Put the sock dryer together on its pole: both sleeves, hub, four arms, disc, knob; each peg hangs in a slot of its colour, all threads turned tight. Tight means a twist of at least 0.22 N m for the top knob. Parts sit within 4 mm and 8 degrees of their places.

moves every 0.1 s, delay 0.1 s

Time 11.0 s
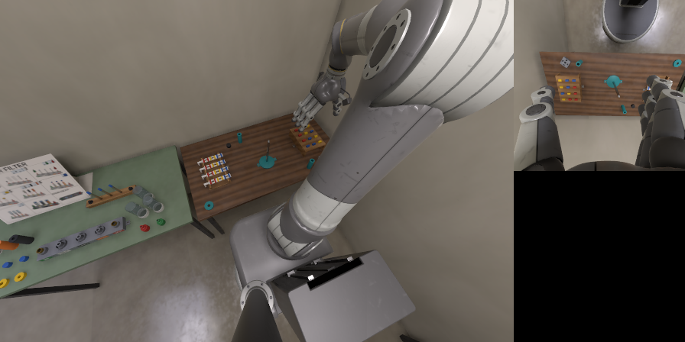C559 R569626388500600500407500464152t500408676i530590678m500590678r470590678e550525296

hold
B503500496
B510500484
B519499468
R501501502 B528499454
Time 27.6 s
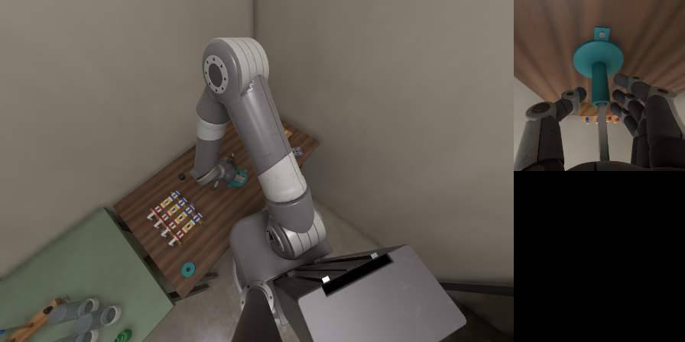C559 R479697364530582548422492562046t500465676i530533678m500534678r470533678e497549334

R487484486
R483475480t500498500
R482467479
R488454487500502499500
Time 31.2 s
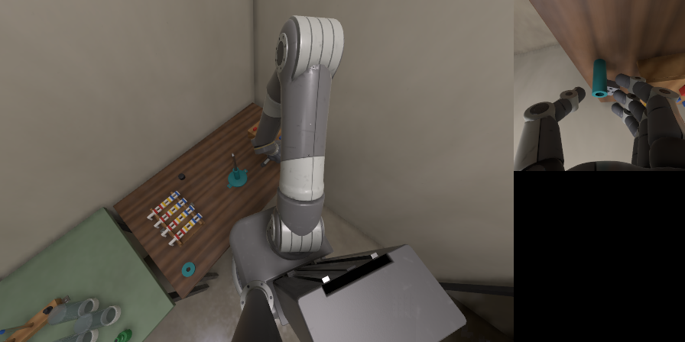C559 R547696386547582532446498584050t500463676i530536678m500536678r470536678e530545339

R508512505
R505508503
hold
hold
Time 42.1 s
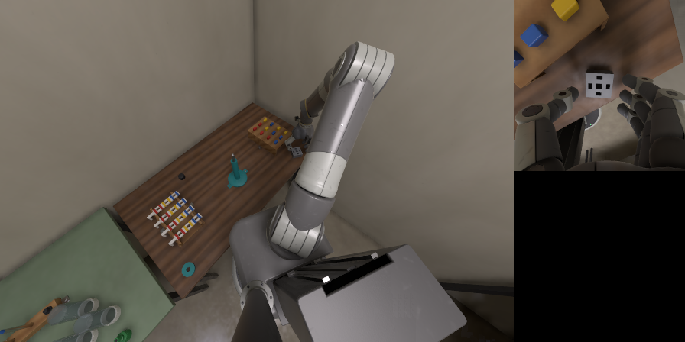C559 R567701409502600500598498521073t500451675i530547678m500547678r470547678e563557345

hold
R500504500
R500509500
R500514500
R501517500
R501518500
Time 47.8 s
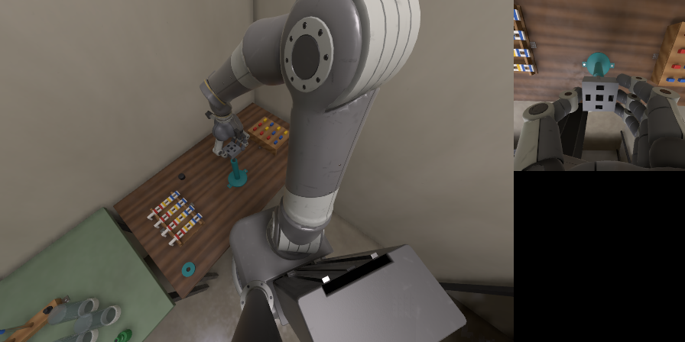C559 R479650366501600501566498575053t500461676i530537678m500537678r470537678e528525301

R501508498
R501510499
R500510500e503503509
R500509500
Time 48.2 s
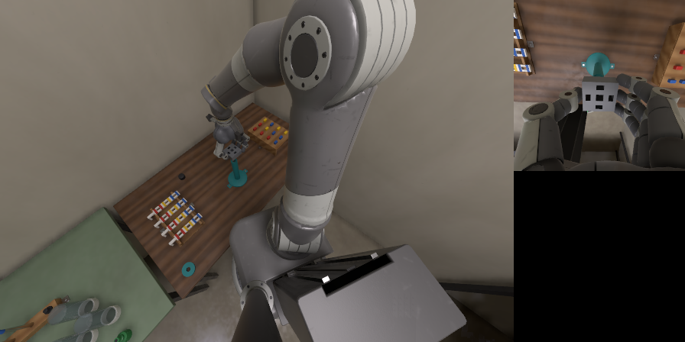C559 R479654365501600502565498576053t500461676i530537678m500537678r470537678e529525303

R500507500
R500506500
R500507500
R500510500
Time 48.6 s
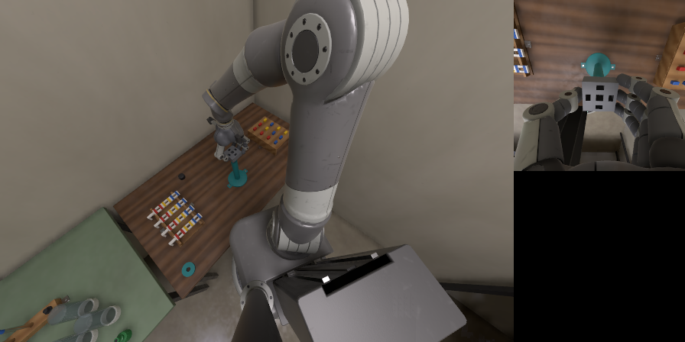C559 R479657365501600502565498576053t500461676i530537678m500537678r470537678e529526306

R500514500
R500516500
R500516500
R500513500
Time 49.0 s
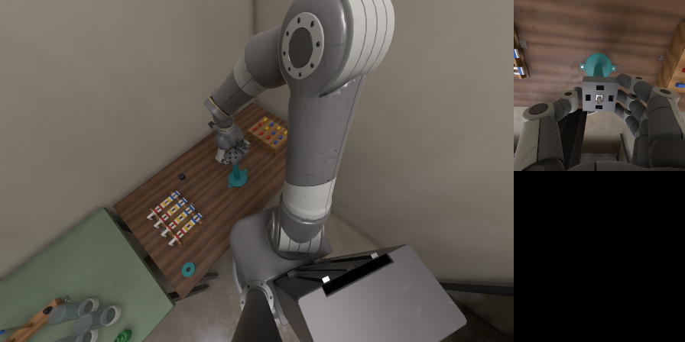C559 R479664365501600502565498576053t500461676i530537678m500537678r470537678e528528312

R500509500
R500505499
R500503500
R500501500
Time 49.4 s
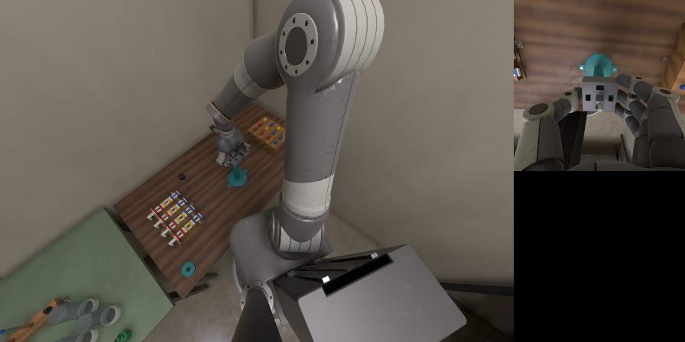C559 R479667366501600502565498576052t500461676i530537678m500537678r470537678e528529314

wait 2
Rt500507498i500496499m500496499r500496499
Rt500499500i500499500m500499500r500499500
Rt500499500i500502500m500501500r500502500
Rt500498500i500503500m500503500r500503500
Rt500497500i500504500m500504500r500504500
Rt500494500i500506500m500507500r500506500
Rt500494500m500505500
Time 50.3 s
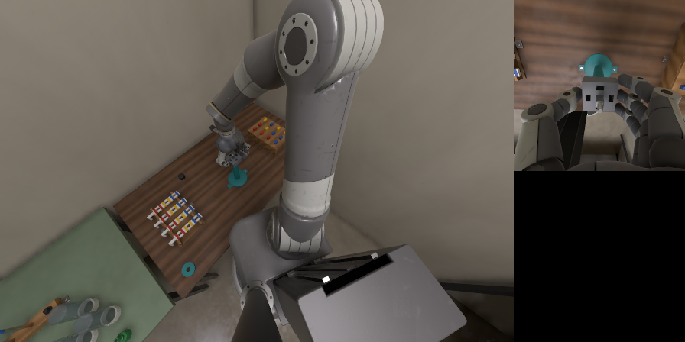C559 R479667365501600502565498576059t500458676i530541678m500541678r470541678e528529314

Rt500496500i500503500m500503500r500503500
hold
hold
R500497500
R500493500
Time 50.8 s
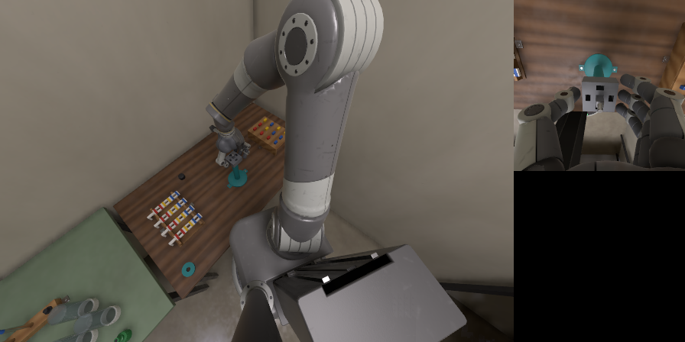C559 R479667365501600502565498576067t500454676i530544678m500544678r470544678e528529313

R500488500
R500484500
R501485500
R500489500
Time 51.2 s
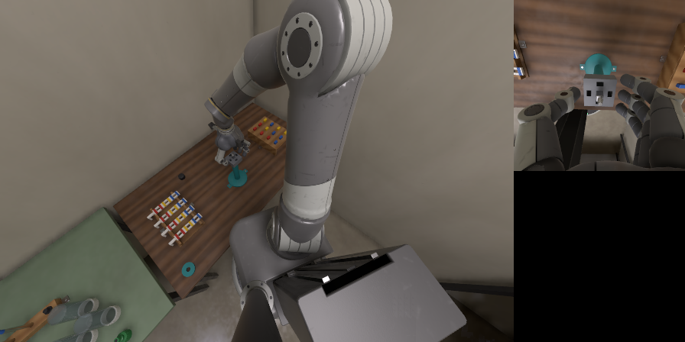C559 R479661366501600502565498576067t500454676i530544678m500544678r470544678e529527308

R500494500
hold
hold
hold
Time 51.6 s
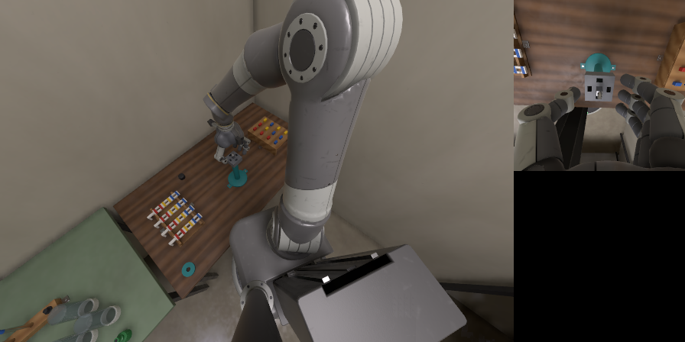C559 R479659365501600502565498576067t500454676i530544678m500544678r470544678e529526307

R499488500500497500500t500508500i500492500m500492500r500492500
R496476498500494500500t500512500i500488500m500488500r500488500
R484471492500490500500t500512500i500488500m500488500r500488500
R470475486500485499500t500507500i500494500m500494500r500494500
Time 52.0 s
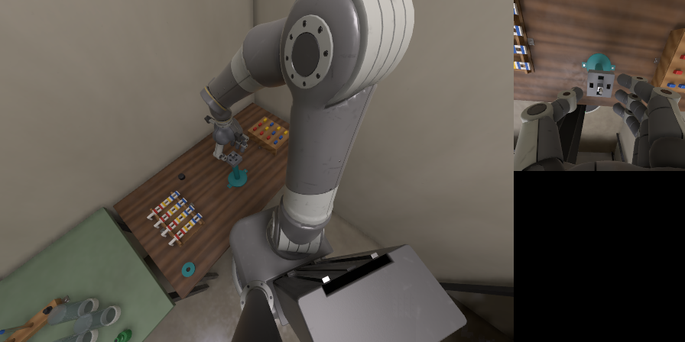C559 R476650364501600502558498581049t500462676i530535678m500535678r470535678e528525301

R457492481500481499500t500504499
R450510477500478500500t500503500i500497500m500497500r500497500e491507525
R447521476499476500500i500498500m500498500r500498500
R448526476499475500500t500508499i500495499m500495499r500495499
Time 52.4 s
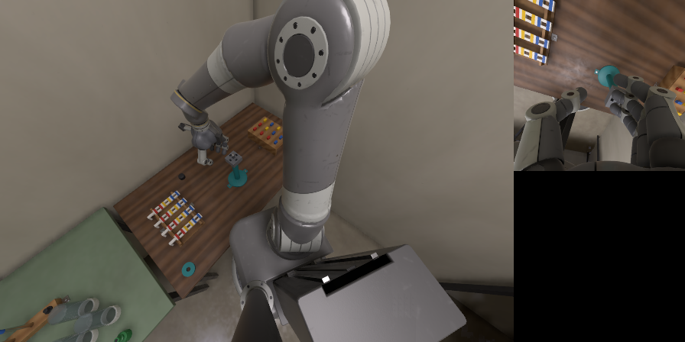C559 R455652355501600502529497596041t500467675i530531678m500531678r470531678e523527309

R448528475500474501500t500500501i500499500m500499500r500499500
R449528475500474501500t500505499i500496499m500496499r500496499
R449527476500474501500t500500501i500499500m500499500r500499500
R449528477500474501500t500504499i500498500m500498500r500498500e464527528
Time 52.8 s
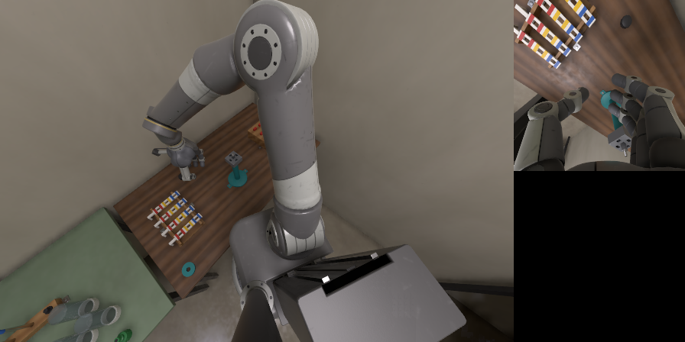C559 R433664344501600502489498599034t500470675i530528678m500528678r470528677e510537324

R449528476500473501500t500499501i500500501m500500501r500500501e462530524
R449528476500474501500e459531518
R449528476500475501500e457532513
R450529477500476501500t500499500e457534508
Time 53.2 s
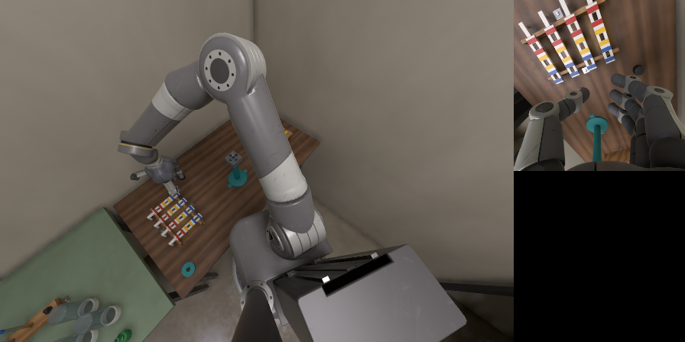C559 R410677333500600501451499587035t500470676i530528678m500528678r470528678e491551333

R454529479500479501500e459534504
R459529482501482502500e463533501
R468529486501485502500
R479529491500489501500
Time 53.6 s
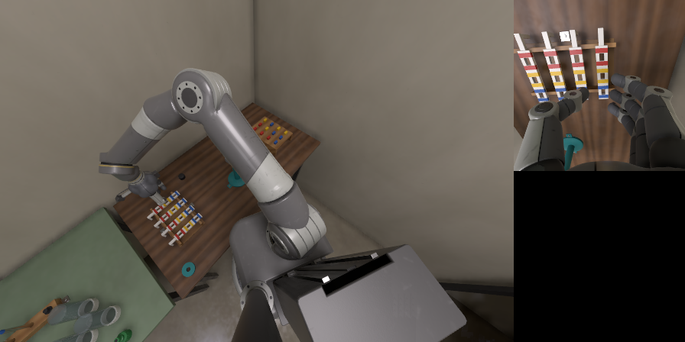C559 R392690325499600501429499570035t500470676i530528678m500528678r470528678e474566334

R489525496500494501500
R497519500
R500510501
hold
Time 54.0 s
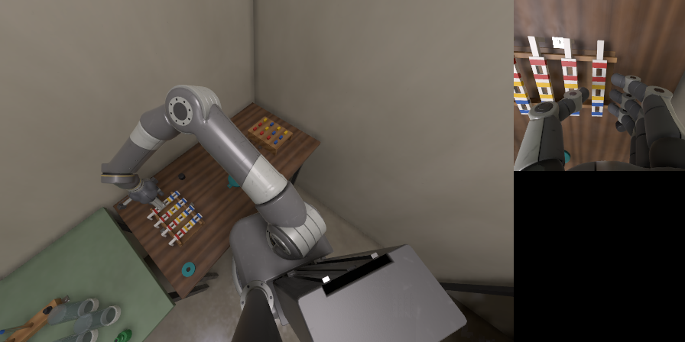C559 R389698324499600501425498566035t500470676i530528678m500528678r470528678e470572334

hold
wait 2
R501503500
R502507499
R501512499
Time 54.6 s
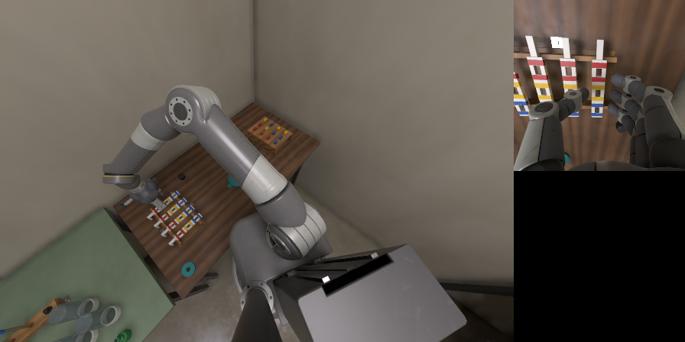C559 R389699324499600501425498566035t500470676i530528678m500528678r470528678e469572334

R500515500
R500515501
R500513501
R500509500
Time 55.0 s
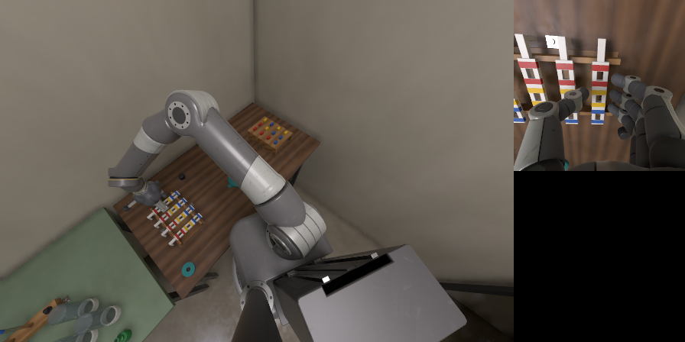C559 R389705324499600501425498566035t500470676i530528678m500528678r470528678e467576335

R500505499
R500502500
hold
R500500500
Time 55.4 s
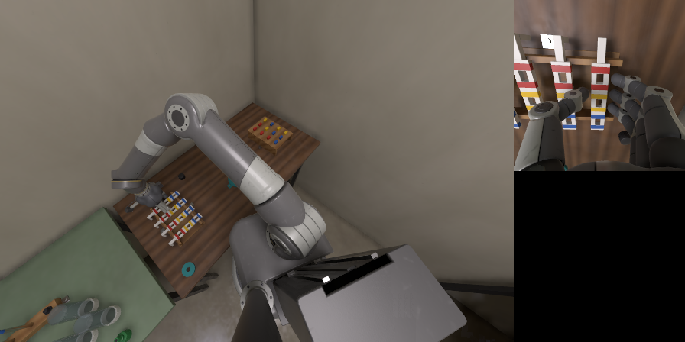C559 R389707324499600501425498566035t500470676i530528678m500528678r470528678e467577335

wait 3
Rt500505500i500494500m500494500r500494500
hold
Rt500505500i500494500m500494500r500494500
Rt500505500i500494500m500494500r500494500
Rt500501500i500499500m500499500r500499500
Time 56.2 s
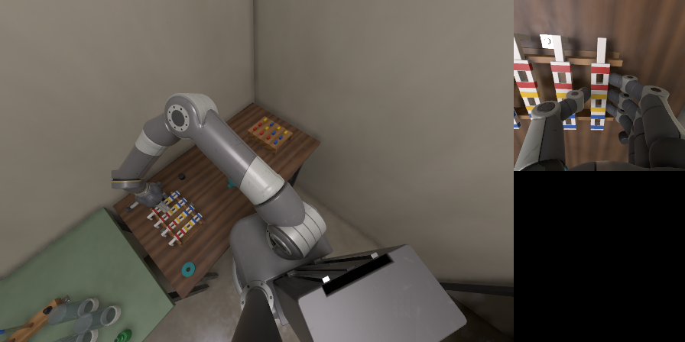C559 R389707324499600501425498566025t500474676i530522679m500523679r470522679e467577335

Rt500508497i500496498m500496498r500496498
Rt500515494i500493497m500493497r500493497
Rt500520492i500490496m500490496r500490496
R500493500t500518493
R500481500i500490497m500490497r500490497
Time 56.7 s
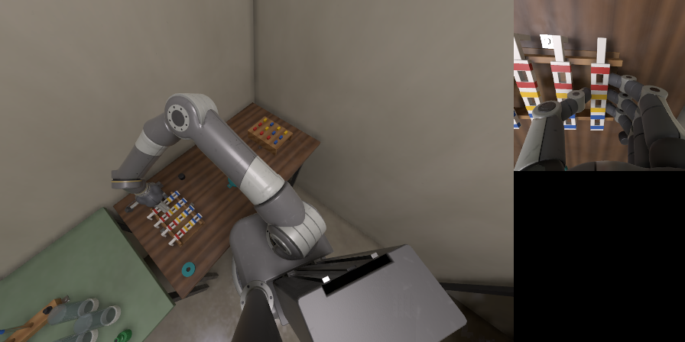C559 R389707324499600501425498566022t500476675i530521678m500521678r470521678e467576335

R504468502t500518493e514481501
R511458506e522474502
R522456513e530468503
R534458520e539465505
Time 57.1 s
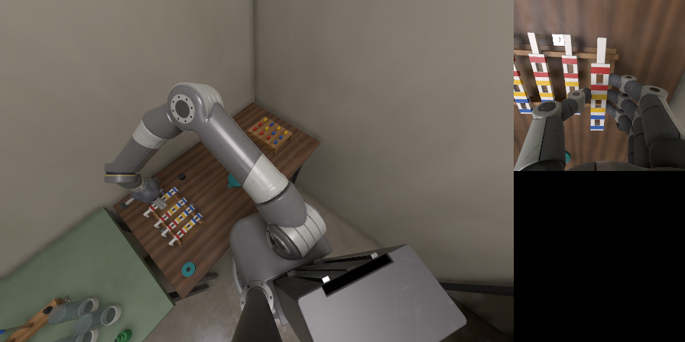C559 R392692325498600502425497566022t500476675i530521678m500521678r470521678e477565335

R544464525e545466506
R549470529e548469504
R551474530e548472501
R552475530e548475498
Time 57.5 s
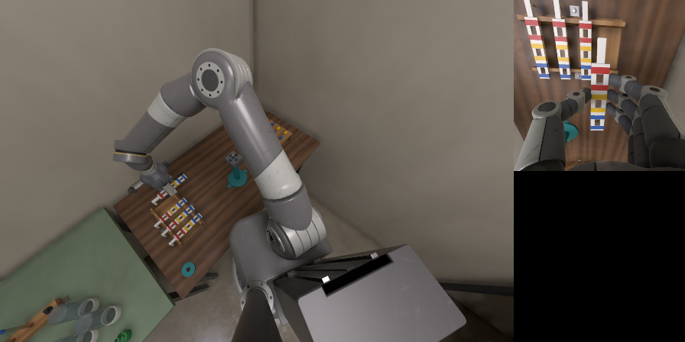C559 R412677337497600502425497566022t500476675i530521678m500521678r470521678e497550336

R552476530e548476495
R552477530e546478492
R552477530e544480488
R552476530e542482484
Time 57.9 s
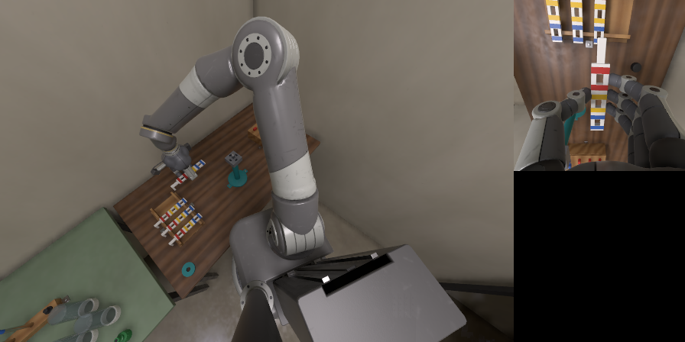C559 R434667350497600502425497566022t500476675i530521678m500521678r470521678e518540332

R552476531e539484482
R552477531e536485480
R552477530e532487479
R552476530e528489478
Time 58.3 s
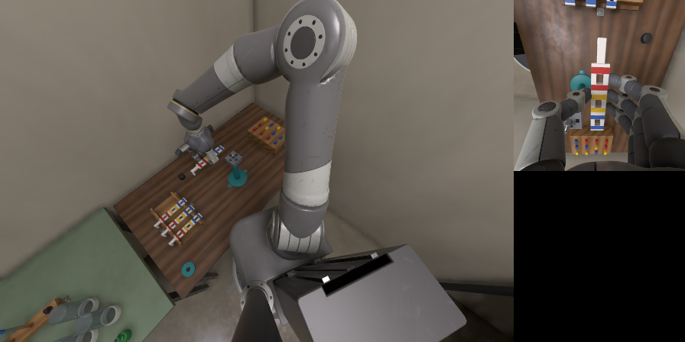C559 R457656363498600502425497566022t500476675i530521678m500521678r470521678e535533322

R552477531e524491478
R552478531e521493481
R551482530e519496486
R550489529e517499493
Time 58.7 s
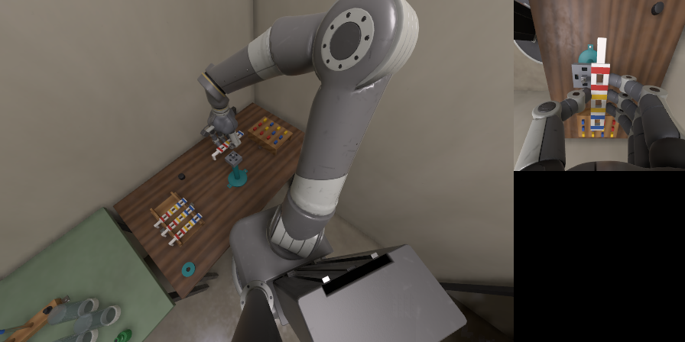C559 R480646376498600502425497566022t500476675i530521678m500521678r470521678e545530314

R542503524e515503502
R528518517e512508512
R514525509e508509516
R505523503
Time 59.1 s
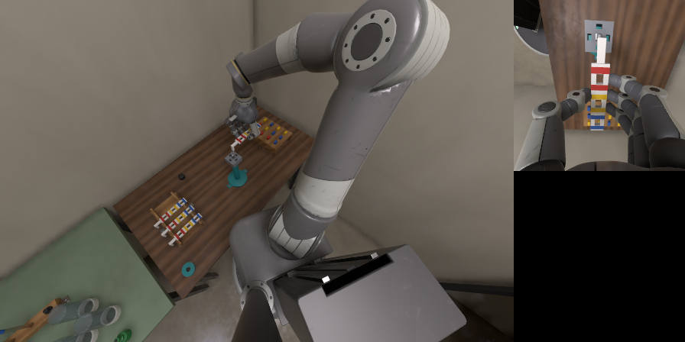C559 R496649385498600501425498566022t500476675i530521678m500521678r470521678e551532317

R500515500
R499507499
hold
hold
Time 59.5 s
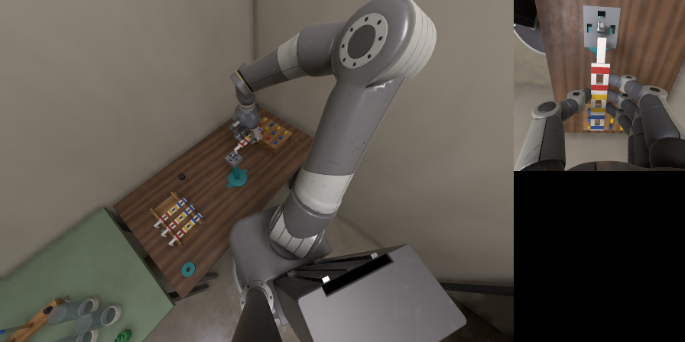C559 R496655386498600501425498566022t500476675i530521678m500521678r470521678e551534320

hold
R500502500502500500500
R501504500503499501500
R501504500
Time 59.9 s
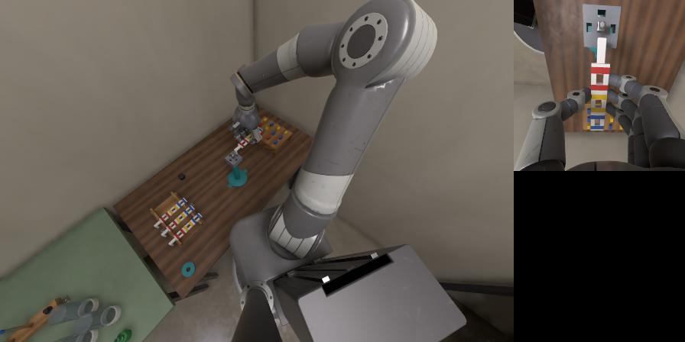C559 R497656386498600504425496566022t500476675i530521678m500521678r470521678e551533319

R500504500
R500505500
R500505500
R500507500
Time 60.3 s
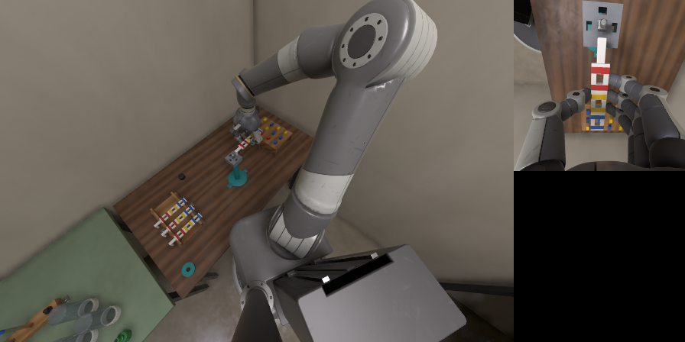C559 R497658386498600504424496565022t500476675i530521678m500521678r470521678e551534320

R500509500
R500510500499500500500
R500509500
R500506500
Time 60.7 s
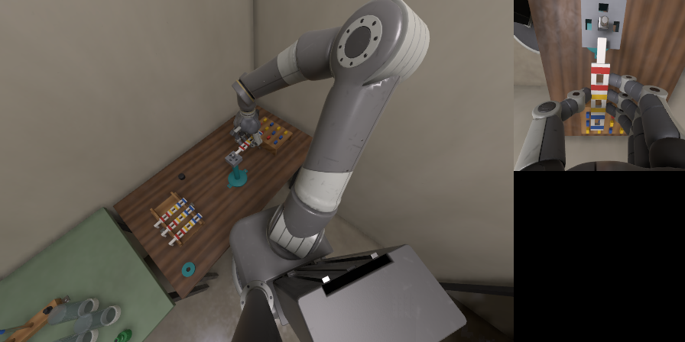C559 R497662386498600503425496566022t500476675i530521678m500521678r470521678e551536323

R500504499500500501500
hold
hold
hold
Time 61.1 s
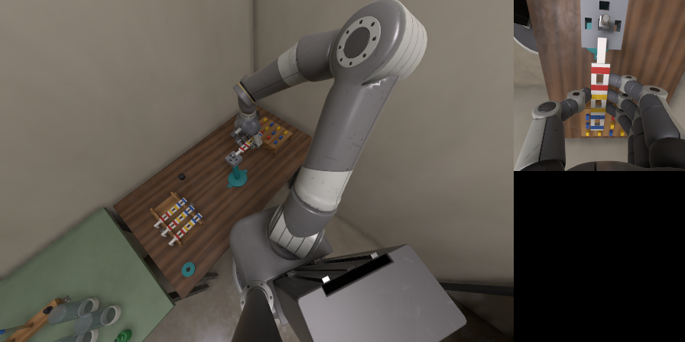C559 R497663385497600503425496566022t500476675i530521678m500521678r470521678e552536324

Rt500513496i500492498m500492498r500492498
Rt500504499i500497499m500497499r500497499
Rt500499500i500501500m500501500r500501500
Rt500498500i500502500m500502500r500502500
Rt500497500i500504500m500504500r500504500
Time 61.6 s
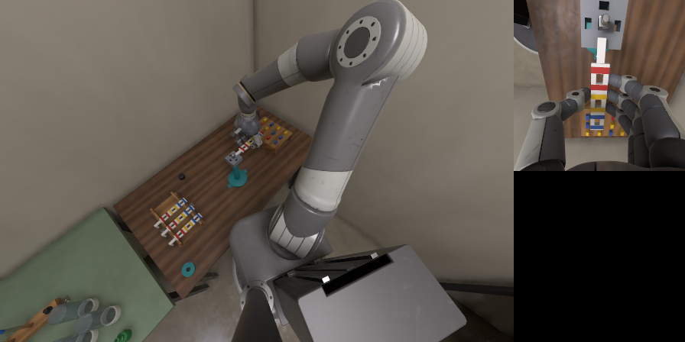C559 R497663385497600503425496566026t500474676i530523678m500523678r470523678e552536324

Rt500496500i500504500m500504500r500504500
hold
Rt500498500i500503500m500503500r500503500
hold
Ri500502500m500502500
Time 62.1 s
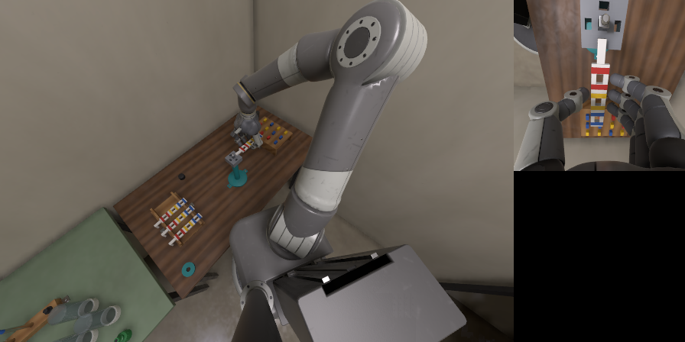C559 R497663385497600503425496566034t500470676i530528678m500528678r470528678e552536324

hold
Rt500499500
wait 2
R500489500
R499477499500499500500
R495467494500493500500e500490480
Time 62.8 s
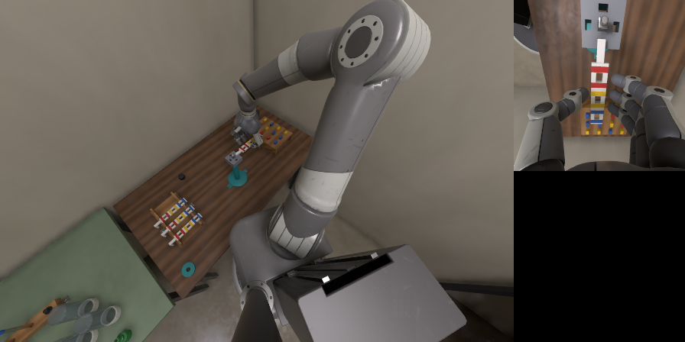C559 R496658385497600503424496565036t500469676i530529678m500529678r470528678e551534320

R489465486500484500500e499489478
R479477473500475499500e496490481
R468492461499469499500
R465504457499466499500
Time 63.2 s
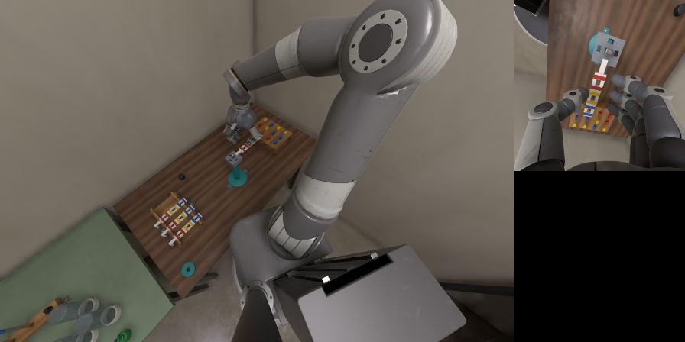C559 R487648374497600502407496535036t500469676i530529678m500529678r470528678e550530312

R466510458499466500500
R468512460499466500500
R469513462499465500500
R470513463500465500500
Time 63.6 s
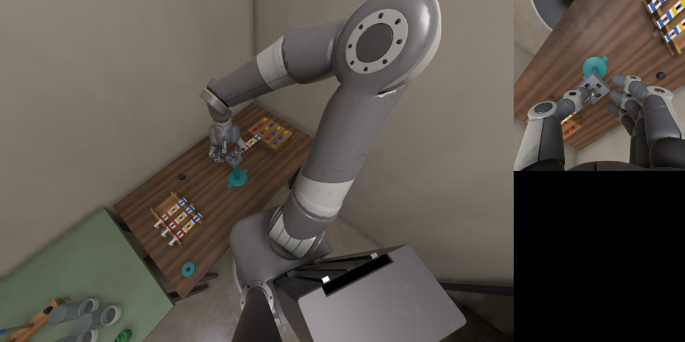C559 R473653357497600500402497483036t500469676i530529678m500529678r470528678e547531316

R471513464500466500500
R472512465499466500500e491511524
R472512465499466501500e489513525
R472512466500466501500e483512523
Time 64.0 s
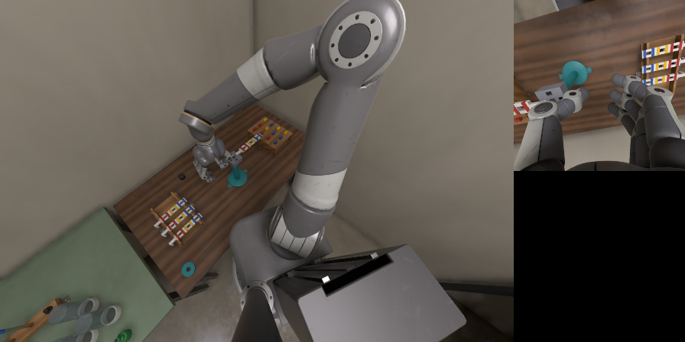C559 R460659341498600498424497435036t500469676i530529678m500529678r470528678e542535325

R472512465500466500500
R472512465500466500500
R472512466500466501500
R472512465500466501500
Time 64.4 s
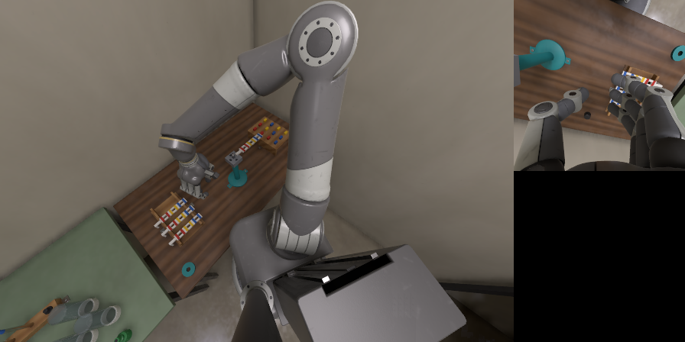C559 R448664325499600498467498405036t500469676i530529678m500529678r470528678e530540334

R471513464500466500500
R470514463500466500500
R470516463500466500500
R471521463500466501500e454524510
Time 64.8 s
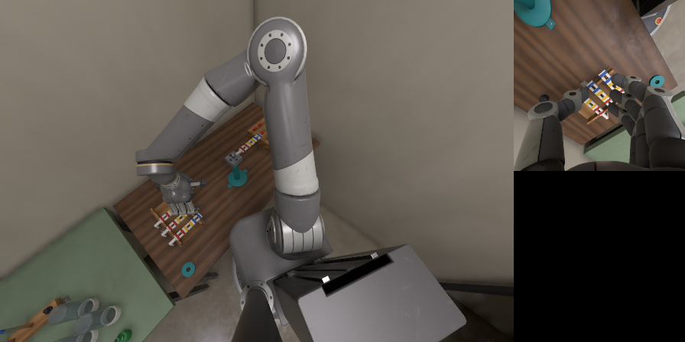C559 R435671309501600498520498402036t500469676i530529678m500529678r470528678e511548340

R472526465500466501500
R476533471500469501500
R482538477500473501500
R489537486500477501500
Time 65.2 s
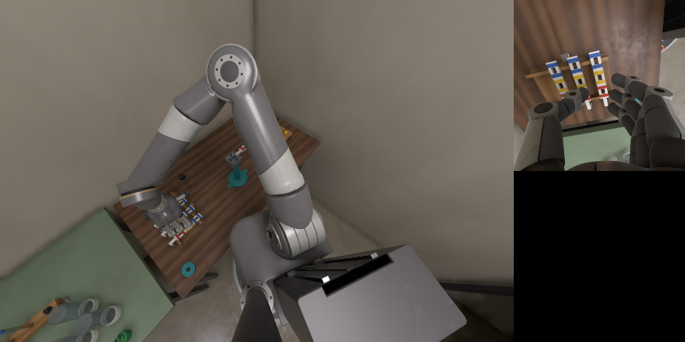C559 R424685296502600499563498423036t500469676i530529678m500529678r470528678e490560342

R495533493500483501500
R499526498499491501500e487518506
R500518500e494513506
R500510501500500501500e497506502
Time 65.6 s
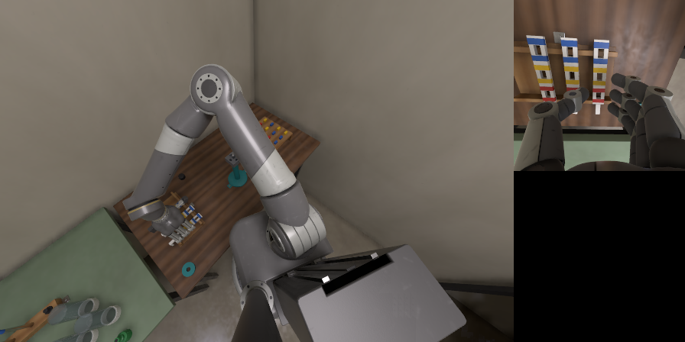C559 R423697294502600498575497434036t500469676i530529678m500529678r470528678e483568343

hold
hold
hold
hold
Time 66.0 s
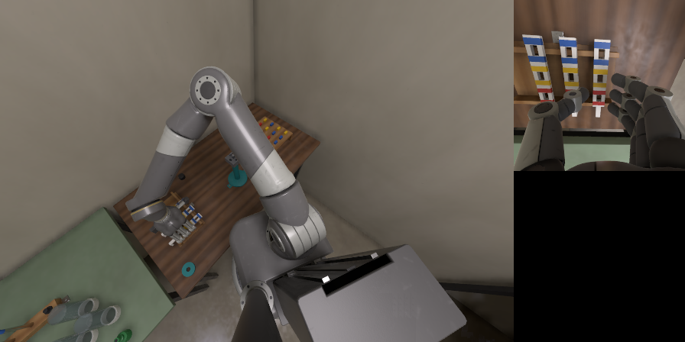C559 R423698294501600499575498434036t500469676i530529678m500529678r470528678e483568343

hold
R501503500
R502507499
R502511499
R501514500
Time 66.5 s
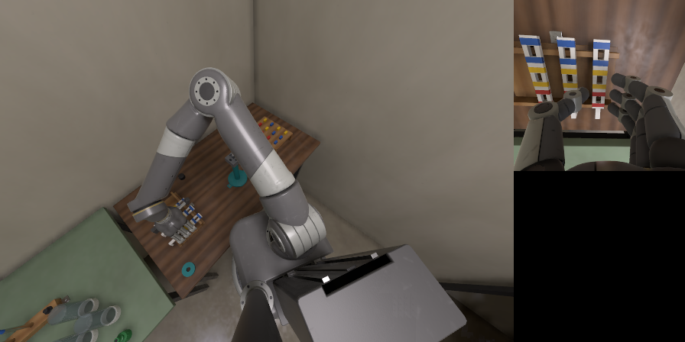C559 R423701294501600499575498434036t500469676i530529678m500529678r470528678e482570343

R500515500
R500513499
R501509500
R501506500
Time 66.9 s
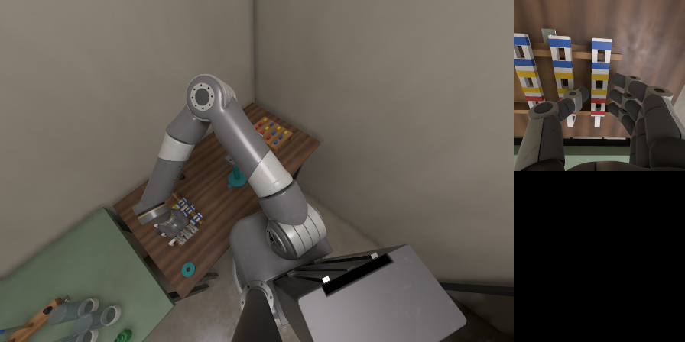C559 R423707294502600499575498434036t500469676i530529678m500529678r470528678e479573343

hold
hold
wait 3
Rt500508500i500494500m500494500r500494500
Rt500510500
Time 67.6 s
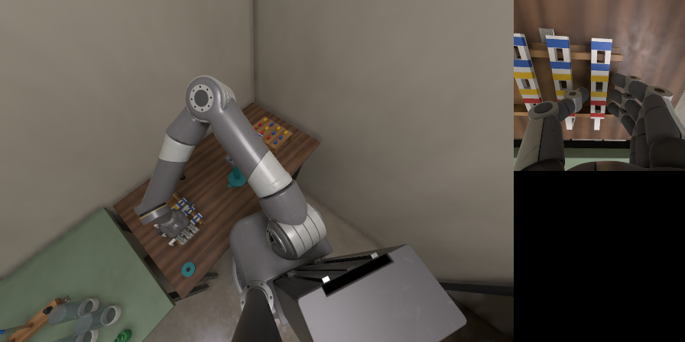C559 R423707294501600499575498434036t500469676i530529678m500529678r470528678e479573343

Rt500505500i500494500m500494500
Rt500505500i500494500m500494500r500494500
Rt500503499i500497499m500497499r500497499
Rt500511496i500495498m500495498r500494498
Rt500519493i500492497m500492497r500492497
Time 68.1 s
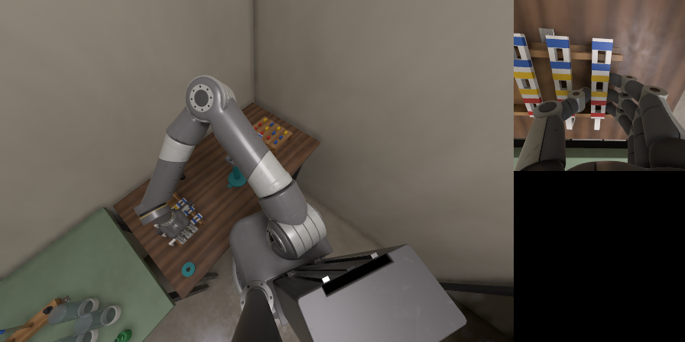C559 R423707294501600499575498434024t500475676i530523679m500523679r470522679e478573343

Rt500520492i500491497m500491497r500491497
R500494500i500490497m500490497r500490497
R500483500
R502472503500507500500t500519493e516484501
